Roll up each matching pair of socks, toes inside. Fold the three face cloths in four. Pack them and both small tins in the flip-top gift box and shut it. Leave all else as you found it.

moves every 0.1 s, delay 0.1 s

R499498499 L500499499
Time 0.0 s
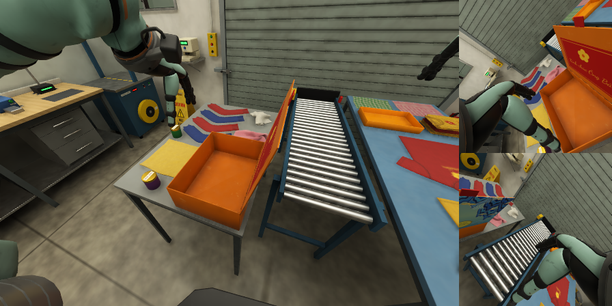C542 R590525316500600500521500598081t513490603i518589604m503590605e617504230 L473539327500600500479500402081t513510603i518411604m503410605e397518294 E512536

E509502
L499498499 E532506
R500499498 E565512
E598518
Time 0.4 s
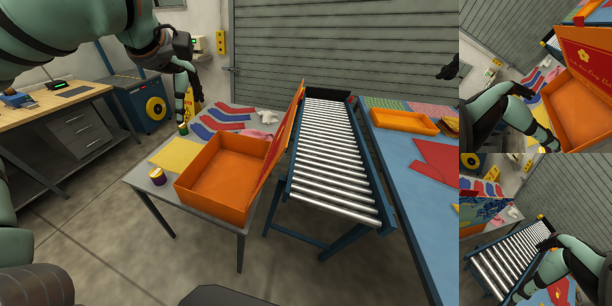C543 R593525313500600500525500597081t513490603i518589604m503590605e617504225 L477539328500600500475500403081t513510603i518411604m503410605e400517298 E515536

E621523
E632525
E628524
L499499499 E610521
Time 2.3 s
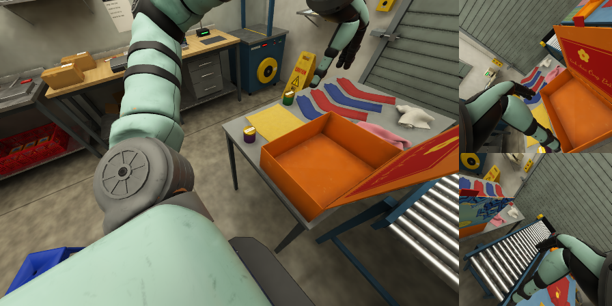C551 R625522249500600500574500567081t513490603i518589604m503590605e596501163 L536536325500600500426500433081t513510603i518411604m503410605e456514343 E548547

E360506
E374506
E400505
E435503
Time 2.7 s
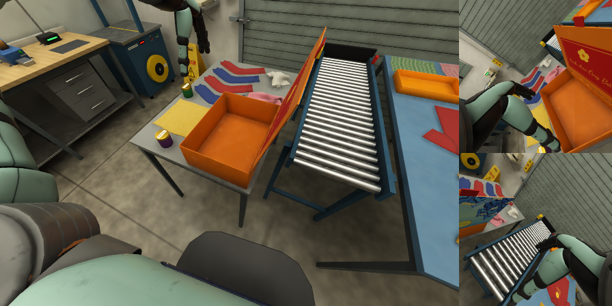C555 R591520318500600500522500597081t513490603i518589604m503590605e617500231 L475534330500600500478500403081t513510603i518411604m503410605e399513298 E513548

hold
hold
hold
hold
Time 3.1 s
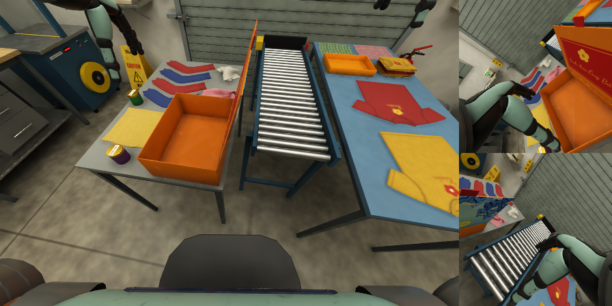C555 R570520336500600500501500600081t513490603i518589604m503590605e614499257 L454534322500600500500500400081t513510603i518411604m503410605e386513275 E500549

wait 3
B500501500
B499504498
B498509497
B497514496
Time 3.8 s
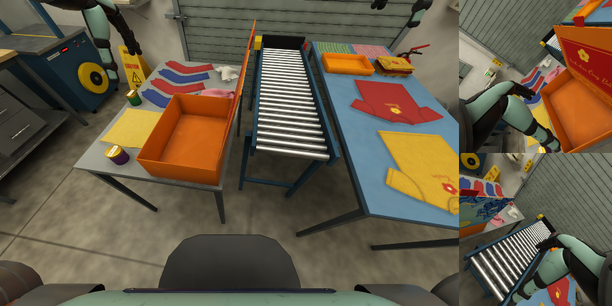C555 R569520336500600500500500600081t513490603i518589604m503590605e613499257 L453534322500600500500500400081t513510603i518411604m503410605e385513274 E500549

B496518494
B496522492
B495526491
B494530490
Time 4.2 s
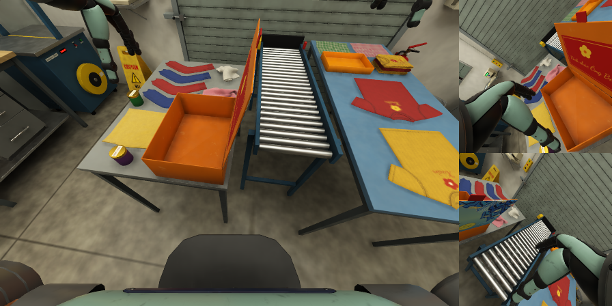C555 R569520336500600500500500600081t513490603i518589604m503590605e612499256 L453534322500600500500500400081t513510603i518411604m503410605e384513274 E500549

B493534488
B492538486
B491542486
B491546485
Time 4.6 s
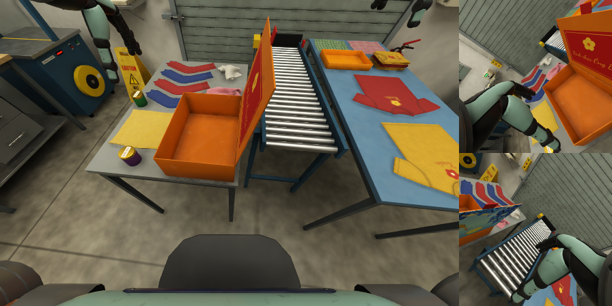C556 R569520336500600500500500600081t513490603i518589604m503590605e613499257 L453534322500600500500500400081t513510603i518411604m503410605e385513274 E500549

B491549483
B490552482
B489555481
B489558480
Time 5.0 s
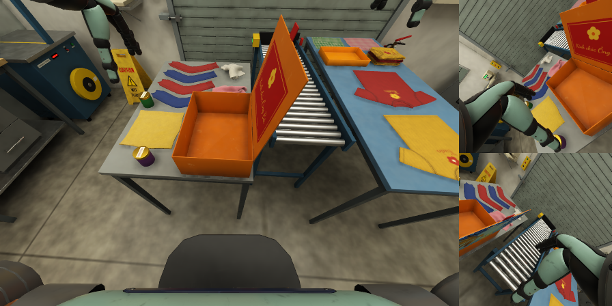C555 R569520336500600500500500600081t513490603i518589604m503590605e611499256 L453534322500600500500500400081t513510603i518411604m503410605e383513274 E500549

B488561479
B488563478
B488565477
B487567477
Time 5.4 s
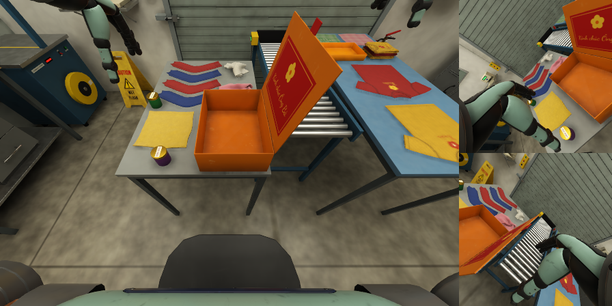C555 R569520336500600500500500600081t513490603i518589604m503590605e610499255 L453534322500600500500500400081t513510603i518411604m503410605e382513274 E500549

B486569477
B486571476
B487571475
B487572475
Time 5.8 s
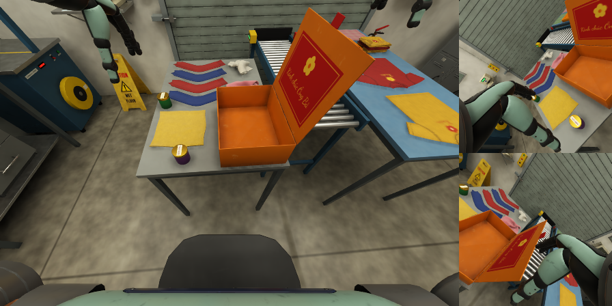C555 R570520336500600500500500600081t513490603i518589604m503590605e613499257 L453534322500600500500500400081t513510603i518411604m503410605e386513274 E500549

B486573475
B486573475
B486573475
B486573475
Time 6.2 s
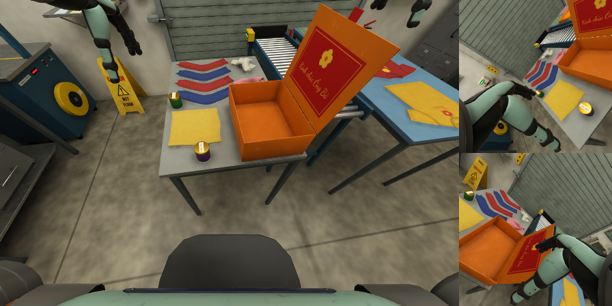C555 R570520336500600500500500600081t513490603i518589604m503590605e614499257 L453534322500600500500500400081t513510603i518411604m503410605e386513274 E500549

B487572475
B487572476
B486571476
B487569476
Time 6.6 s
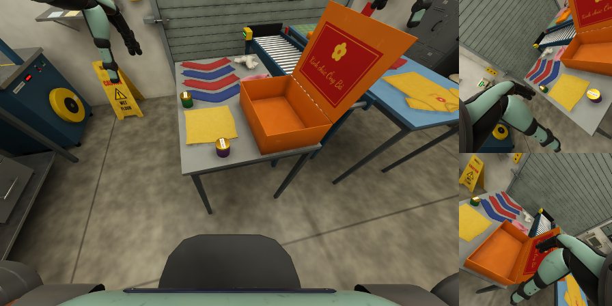C555 R570520336500600500500500600081t513490603i518589604m503590605e614499258 L453534322500600500500500400081t513510603i518411604m503410605e386513275 E500549

B487567477
B487566477
B488564478
B489561479
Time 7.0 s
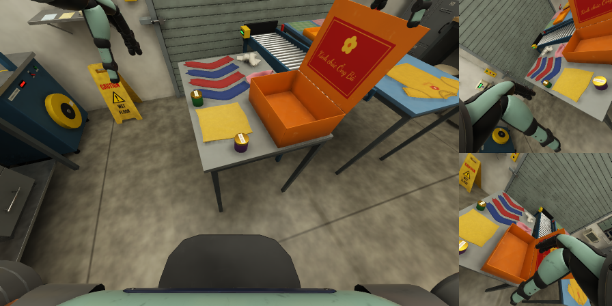C555 R570520336500600500500500600081t513490603i518589604m503590605e614499257 L453534322500600500500500400081t513510603i518411604m503410605e386513274 E500549

B489559480
R501499500 B489556481
B489553482
B490550483
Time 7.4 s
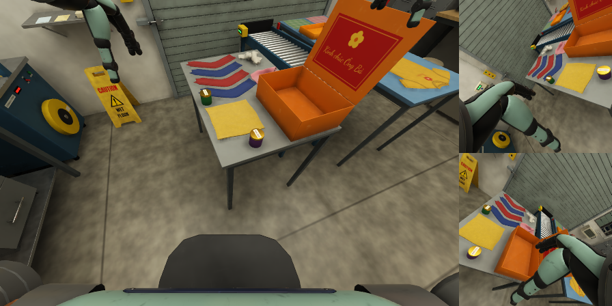C555 R570520336500600500500500600081t513490603i518589604m503590605e614499257 L453534322500600500500500400081t513510603i518411604m503410605e386513274 E500549

B491546484
B492543485
B492539486
B493536488
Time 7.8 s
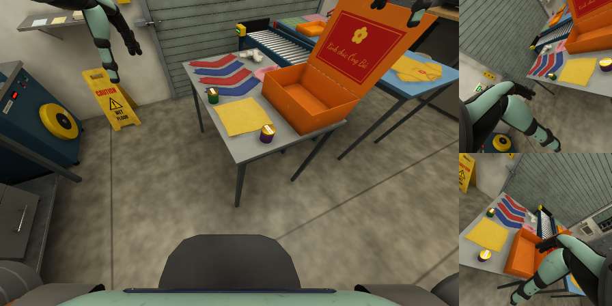C555 R570520336500600500500500600081t513490603i518589604m503590605e614499258 L453534322500600500500500400081t513510603i518411604m503410605e386513275 E500549

B494532489
B494527490
B495523492
B496519494
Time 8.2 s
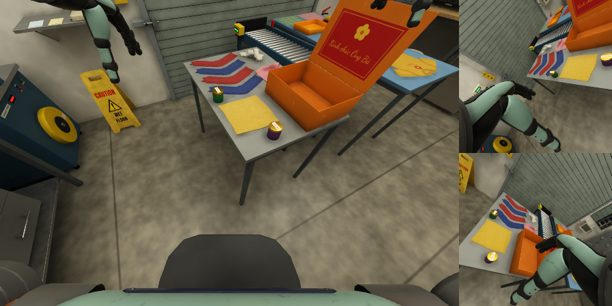C555 R570520336500600500500500600081t513490603i518589604m503590605e613499257 L453534322500600500500500400081t513510603i518411604m503410605e386513274 E500549

B497514495
B498510496
B499506498
hold
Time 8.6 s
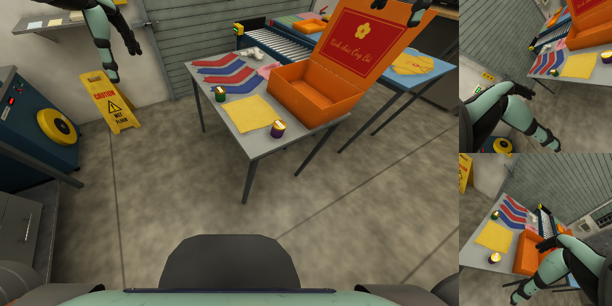C555 R570520336500600500500500600081t513490603i518589604m503590605e614499257 L453534322500600500500500400081t513510603i518411604m503410605e387513274 E500549

hold
hold
B501501499
B503504497
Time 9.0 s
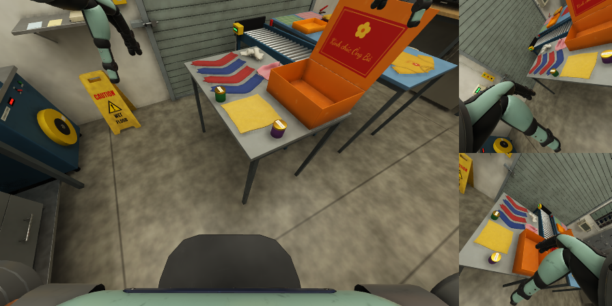C555 R570520336500600500500500600081t513490603i518589604m503590605e614499257 L453534322500600500500500400081t513510603i518411604m503410605e386513274 E500549

B505508495
B507511493
B509515491
B512518489
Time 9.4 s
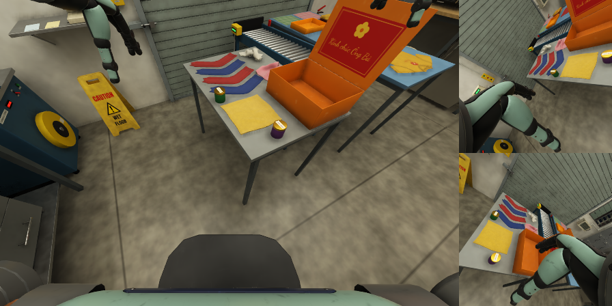C555 R569520336500600500500500600081t513490603i518589604m503590605e613499258 L453534322500600500500500400081t513510603i518411604m503410605e385513275 E500549

B514521487
B516525485
B518528483
B521531481
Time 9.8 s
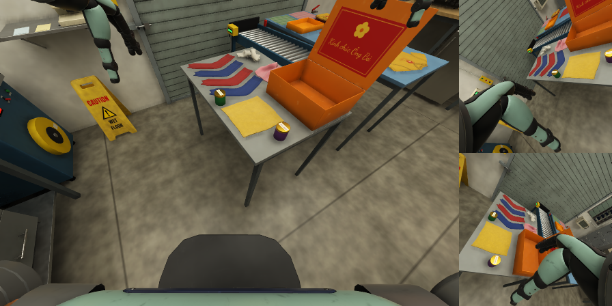C555 R569520336500600500500500600081t513490603i518589604m503590605e613499258 L453534322500600500500500400081t513510603i518411604m503410605e385513275 E500549

B523534479
B525536477
B526539475
B528542474
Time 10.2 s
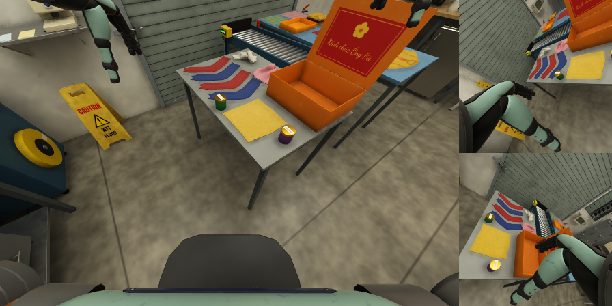C555 R570520336500600500500500600081t513490603i518589604m503590605e614499258 L453534322500600500500500400081t513510603i518411604m503410605e386513275 E500549

B530544473
B532547471
B533549469
B535551468
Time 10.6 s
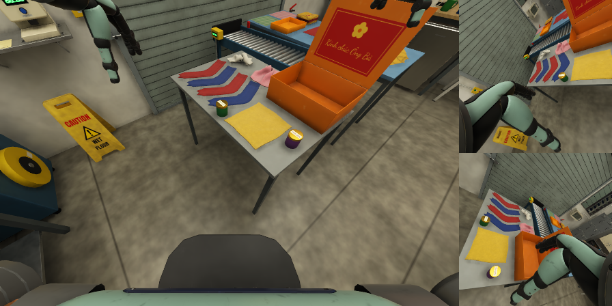C555 R570520336500600500500500600081t513490603i518589604m503590605e611499258 L453534322500600500500500400081t513510603i518411604m503410605e384513278 E500549

B536552467
B537554466
B538556465
B539557464
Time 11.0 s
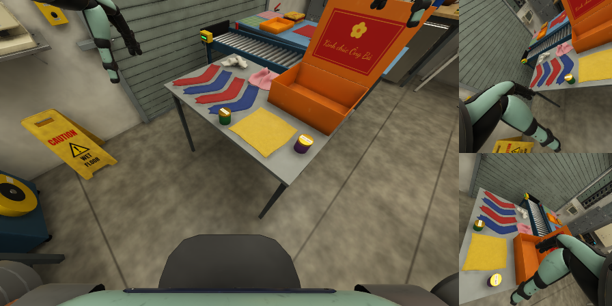C555 R570520336500600500500500600081t513490603i518589604m503590605e611499258 L453534322500600500500500400081t513510603i518411604m503410605e384513278 E500549

B540558463
B541560463
B542560462
B542560462
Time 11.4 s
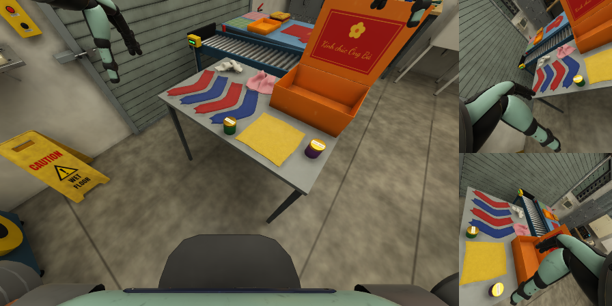C555 R570520336500600500500500600081t513490603i518589604m503590605e614499258 L453534322500600500500500400081t513510603i518411604m503410605e386513275 E500549

B542561462
B543562461
B543562461
B542561461
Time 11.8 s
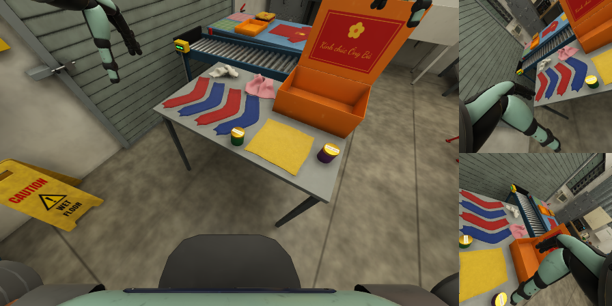C555 R570520336500600500500500600081t513490603i518589604m503590605e611499258 L453534322500600500500500400081t513510603i518411604m503410605e383513279 E500549

B542560462
B542560462
B541560462
B540559463
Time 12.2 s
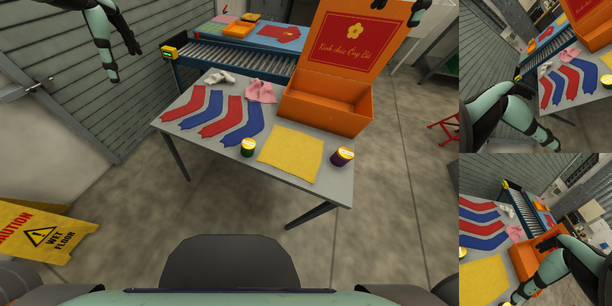C555 R570520336500600500500500600081t513490603i518589604m503590605e614499257 L453534322500600500500500400081t513510603i518411604m503410605e386513274 E500549

B540558464
B539557464
B538555465
B537553467
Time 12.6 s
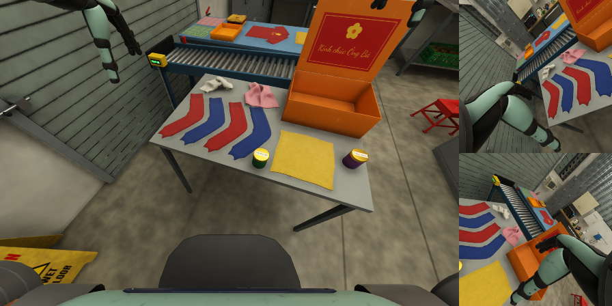C555 R570520336500600500500500600081t513490603i518589604m503590605e614499257 L453534322500600500500500400081t513510603i518411604m503410605e386513274 E500549

B535551468
B534550469
B532548470
B531545471
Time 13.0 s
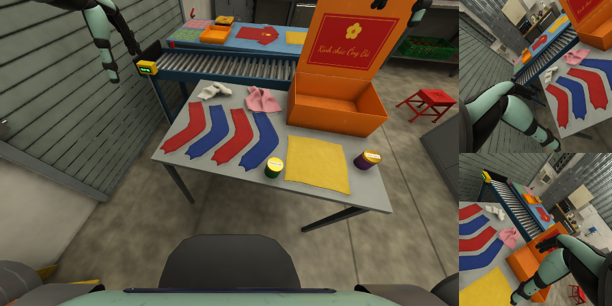C556 R570520336500600500500500600081t513490603i518589604m503590605e612499257 L453534322500600500500500400081t513510603i518411604m503410605e384513277 E500549

B529543473
B527540475
B525538476
B524535478
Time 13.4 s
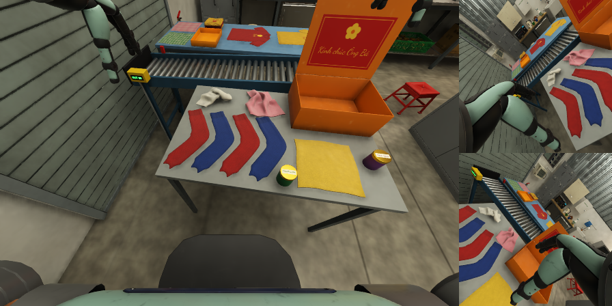C556 R570520336500600500500500600081t513490603i518589604m503590605e612499257 L453534322500600500500500400081t513510603i518411604m503410605e385513276 E500549

B522532480
B519529482
B517526484
B515523486
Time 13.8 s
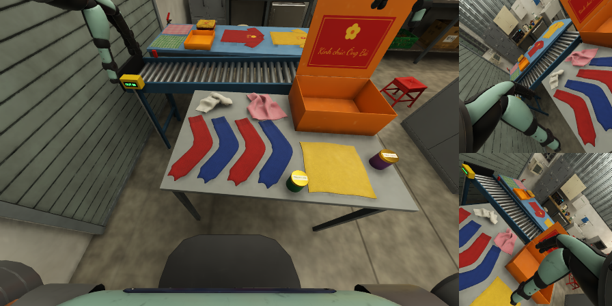C556 R570520336500600500500500600081t513490603i518589604m503590605e613499257 L453534322500600500500500400081t513510603i518411604m503410605e385513275 E500549

B513520488
B511516490
B508512492
B506509494
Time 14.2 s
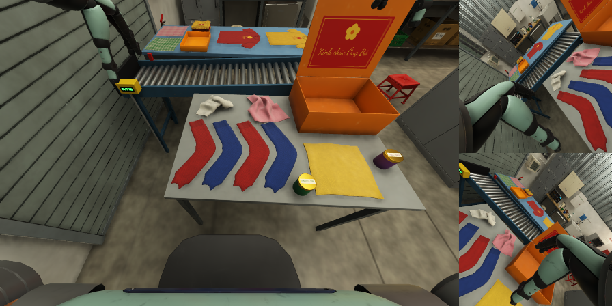C556 R570520336500600500500500600081t513490603i518589604m503590605e614499257 L453534322500600500500500400081t513510603i518411604m503410605e386513274 E500549

B504506496
hold
hold
hold
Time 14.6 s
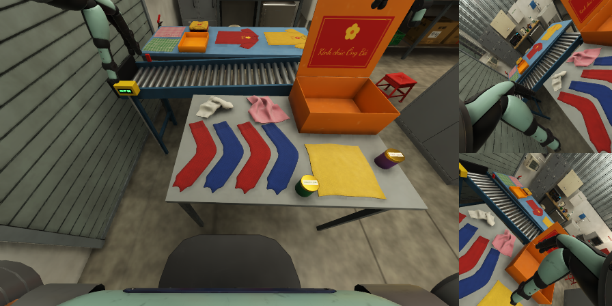C556 R570520336500600500500500600081t513490603i518589604m503590605e614499257 L453534322500600500500500400081t513510603i518411604m503410605e386513274 E500549

R501500499 L501500499
R500506501e501511507 L500506500e500504501
R499513501e503522511 L499513501e500509501
R499519501499500500500e504529512 L499519502499500500500e499516502
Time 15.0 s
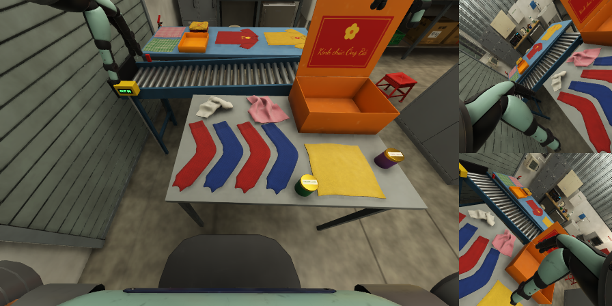C555 R570520336500600500500500600081t513490603i518589604m503590605e614501258 L453535322500600500500500400081t513510603i518411604m503410605e386513274 E500549

R500523501e504531511 L500522501e499519503
R500525500e505533511 L500525500e498522504
R500522499e504531510 L500522499e498522504
R500520499e503530510 L499520498e499522505
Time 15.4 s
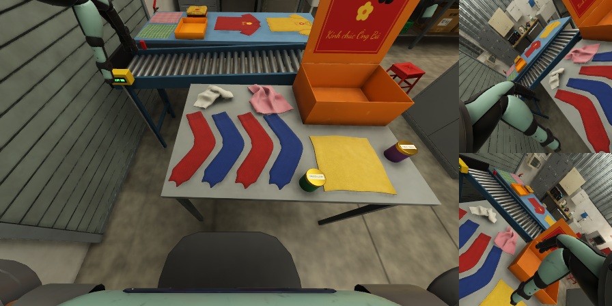C558 R570521332500600499500501600081t513490603i518589604m503590605e616505258 L453535318500600499500499400081t513510603i518411604m503410605e385512270 E500549

R500519498e503529511 L499519498e499522506
R499517499e502526510 L500517499e500520506
R500517499e501525509 L500517499499500500500e500520506
R500520498e502529510 L500520499e499523507
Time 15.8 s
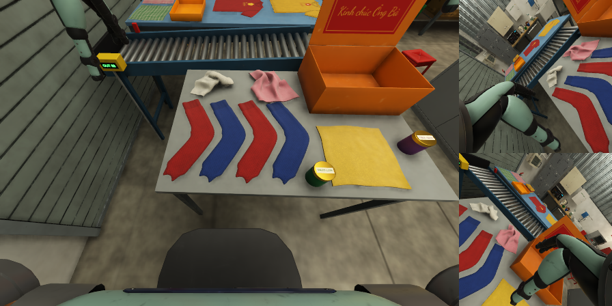C561 R569519326500600499500501600081t513490603i518589604m503590605e618505255 L453533311500600499500499400081t513510603i518411604m503410605e384509265 E500549

R499519499e502529511 L500519499e499523507
R500518499e501528511 L500518498e499522507
R500516498e501528511 L500517498e499522506
R500516497e501528511 L499517497501500500500e499524507
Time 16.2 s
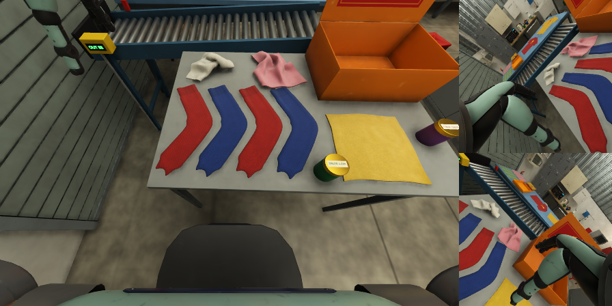C564 R569516319500600499500501600081t513490603i518589604m503590605e619506251 L453530304500600498500498400081t513510603i518411604m503410605e384506261 E500549

R499515496e500525508 L500515497e500523507
R499510496e499521507 L500510497e501521507
R500502496501500500500 L499503496e501513504
R500497496 L499498496
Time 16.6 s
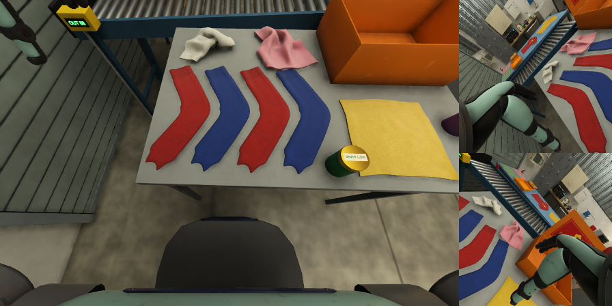C568 R569510311500600499500501600081t513490603i518589604m503590605e620503247 L453524296500600499500499400081t513510603i518411604m503410605e384502256 E500549

L500497496501500500500
hold
hold
hold
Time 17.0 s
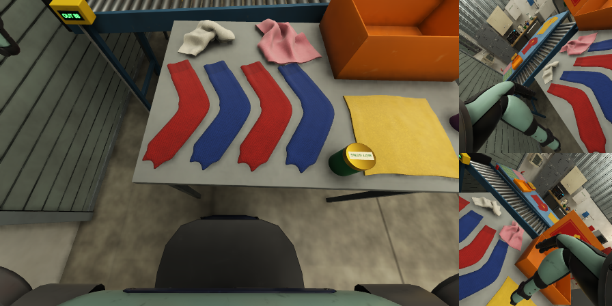C568 R569507309500600500500500600081t513490603i518589604m503590605e620503246 L453521294500600500500500400081t513510603i518411604m503410605e384501254 E500549

L500500501 E500492
E500473
E500452
E500446
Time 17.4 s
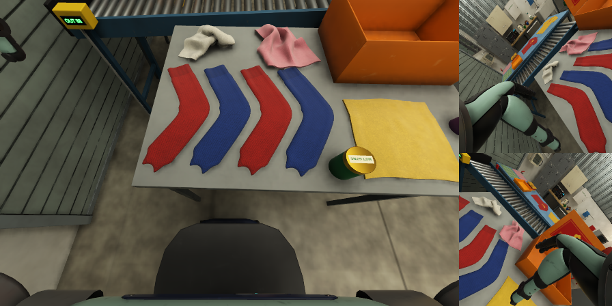C566 R569508308500600500500500600081t513490603i518589604m503590605e620503246 L453522294500600500500500400081t513510603i518411604m503410605e384502254 E500547

E500461
hold
hold
hold
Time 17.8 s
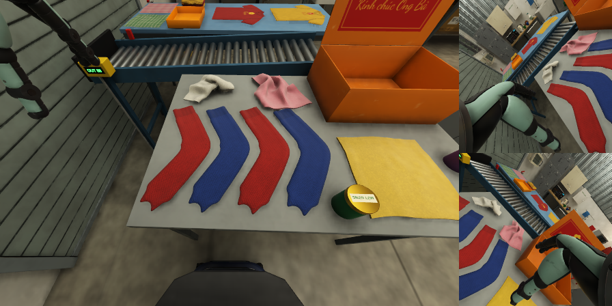C556 R569511305500600500500500600081t513490603i518589604m503590605e620506243 L453525291500600500500500400081t513510603i518411604m503410605e384505251 E500536

hold
hold
hold
R498506505500499500500t500502501i500498501m500497500 L509504500500503500500t500498501i500502501m500503500
R496512511500497500500t500508501i500492501m500492500 L519510501500506500500t500492501i500508501m500508500
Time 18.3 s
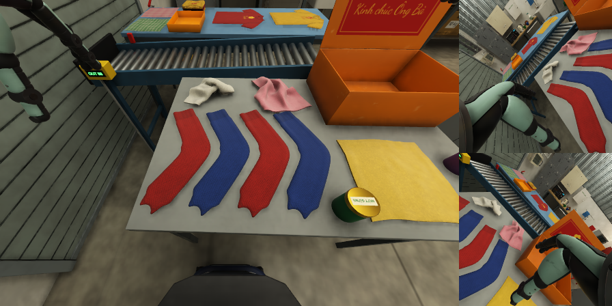C555 R569511305500600500500500600081t513490603i518589604m503590605e620506243 L453525291500600500500500400081t513510603i518411604m503410605e384505251 E500536

R495517515500496500500t500511501i500489501m500488500 L524513502500507500500t500489501i500511501m500512500
R494519517500496500500t500513500i500488500m500488500 L527514503500509500500t500487500i500512500m500512500
R493520519500496500500t500511500i500490500m500489500 L531516503500511500500t500489500i500510500m500511500
R493522520500496500500t500510500i500494500m500496500 L533517503500511499500t500490500i500506500m500504500
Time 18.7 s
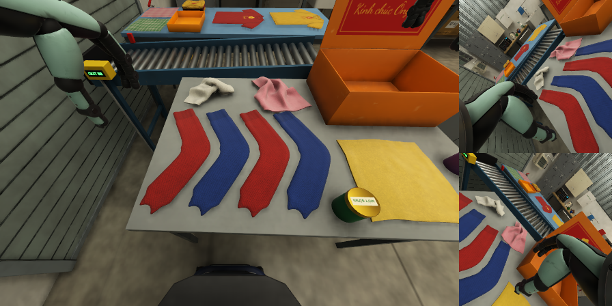C555 R567520313500600499494501600061t513503605i518575605m503576605e619508245 L465532293499600500487500401060t513497605i518424605m503424605e388505258 E500536

R492524521500495500500t500503500i500499500m500499500e497503511 L535518503500511499500t500497500i500501500m500501500
R492525522501494500500t500506500i500497500m500498500 L536519503500512499500t500494500i500503500m500502500
R492525523501494501500t500499500i500499500 L538520503500512499500t500501500i500501500
R492527523500495501500 L539522503500512499500
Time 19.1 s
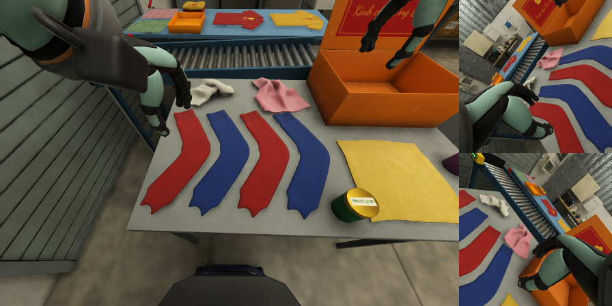C555 R564532323500600499486501599049t513510605i518571606m503572605e618510251 L481541295500600499470499405049t513490605i518429606m503428605e398507270 E500536

R491528522501495500500 L539522503500511499500
R492527521501495500500 L538522502500510499500e532521528
R492527519501495500500 L537522501500509499500
R493527517501495500500 L536521501501507499500
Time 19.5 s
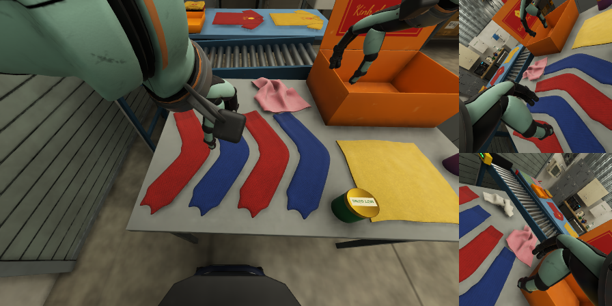C555 R561543332500600499479501598050t513508605i518571606m503571605e616514257 L496550296499600499456499410050t513492605i518429606m503429605e411513282 E500536

R494526515500495500500 L534521499501505499500
R494526512500496500500 L533521499501503499500
R495527510501496500500 L532522498
R495527508501496500500 L531523495
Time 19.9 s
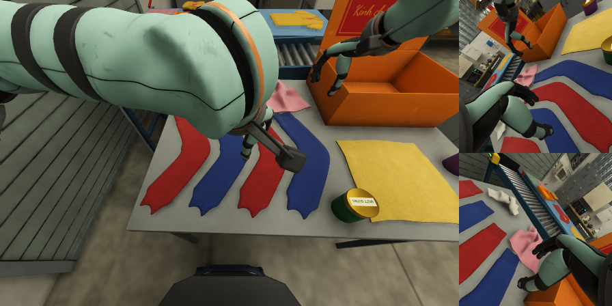C555 R558556339500600499473501596050t513508605i518571606m503571605e614519263 L511560296499600499449499414050t513492605i518429606m503429605e426519290 E500536

R495529507501497500500 L531525493
R496530507500497500500 L532526492500500499500
R496531507500496500500 L532527491e535523505
R496531507501496500500 L532527490
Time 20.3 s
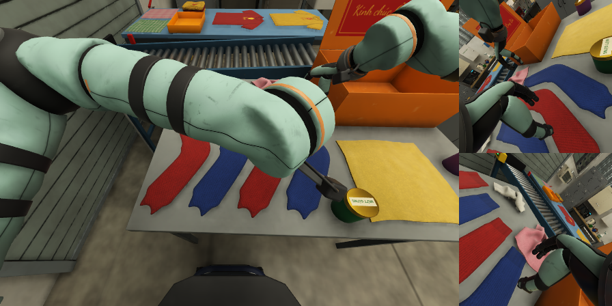C555 R556571344500600499467501594050t513508605i518571606m503571605e613524266 L527573293499600499449499414050t513492605i518429606m503429605e441525293 E500536

R496530506501497500500 L530527489
R496528505500497500500 L528525488
R496526504500497500500 L525522489
R497523503501498500500e495510508 L522520491
